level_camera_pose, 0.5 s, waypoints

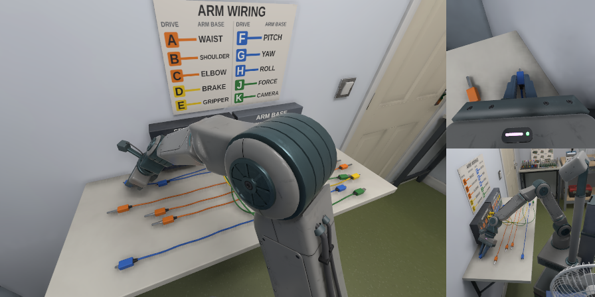R -313 438 420, -69 70 18, 9 -16 98, 15. Base. Head 6 36. Camera 463, 0 58 81, 100 0 0
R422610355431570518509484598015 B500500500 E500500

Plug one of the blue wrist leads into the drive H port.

R439595345437571532533487594000
